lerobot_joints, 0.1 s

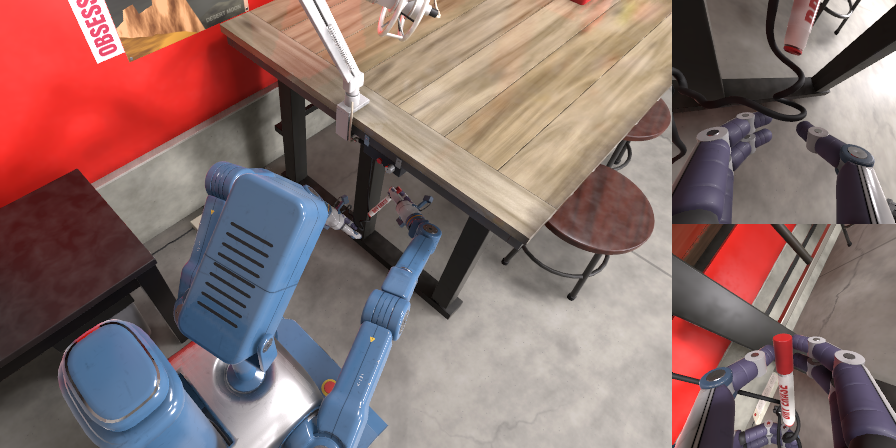R joints 111 -20 40 98 -43 35, 776 177 401, 47 85 -26, 48 -48 -73, 14, tips 0 -16 145, 12 14 146, -12 15 147. L joints 141 20 103 63 -23 7, 633 213 283, 50 -46 -73, -29 -89 36, 26, tips 0 22 146, 12 -21 147, -12 -21 146. Torso joints 14. Camera -26 -311 1491, 43 40 -81, 71 -70 3
{"right_j1.pos": 110.7, "right_j2.pos": -20.3, "right_j3.pos": 39.5, "right_j4.pos": 97.6, "right_j5.pos": -42.7, "right_j6.pos": 34.6, "right_grip.pos": 11, "right_thumb_x.pos": 0.0, "right_thumb_y.pos": -16.2, "right_thumb_z.pos": 144.6, "right_index_x.pos": 11.5, "right_index_y.pos": 14.3, "right_index_z.pos": 145.8, "right_middle_x.pos": -11.5, "right_middle_y.pos": 14.7, "right_middle_z.pos": 146.6, "left_j1.pos": 141.0, "left_j2.pos": 19.7, "left_j3.pos": 102.6, "left_j4.pos": 62.8, "left_j5.pos": -23.3, "left_j6.pos": 6.9, "left_grip.pos": 21, "left_thumb_x.pos": 0.0, "left_thumb_y.pos": 22.5, "left_thumb_z.pos": 145.6, "left_index_x.pos": 11.5, "left_index_y.pos": -20.8, "left_index_z.pos": 146.8, "left_middle_x.pos": -11.5, "left_middle_y.pos": -20.9, "left_middle_z.pos": 146.5, "t1.pos": 13.9}

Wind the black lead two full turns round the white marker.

{"right_j1.pos": 110.2, "right_j2.pos": -20.4, "right_j3.pos": 38.9, "right_j4.pos": 97.0, "right_j5.pos": -43.2, "right_j6.pos": 35.0, "right_grip.pos": 0, "right_thumb_x.pos": 0.0, "right_thumb_y.pos": -7.1, "right_thumb_z.pos": 141.3, "right_index_x.pos": 11.5, "right_index_y.pos": 7.4, "right_index_z.pos": 143.2, "right_middle_x.pos": -11.5, "right_middle_y.pos": 7.3, "right_middle_z.pos": 144.1, "left_j1.pos": 141.0, "left_j2.pos": 19.7, "left_j3.pos": 102.6, "left_j4.pos": 62.8, "left_j5.pos": -23.3, "left_j6.pos": 6.9, "left_grip.pos": 21, "left_thumb_x.pos": 0.0, "left_thumb_y.pos": 22.5, "left_thumb_z.pos": 146.1, "left_index_x.pos": 11.5, "left_index_y.pos": -21.1, "left_index_z.pos": 146.1, "left_middle_x.pos": -11.5, "left_middle_y.pos": -20.7, "left_middle_z.pos": 146.5, "t1.pos": 13.9}
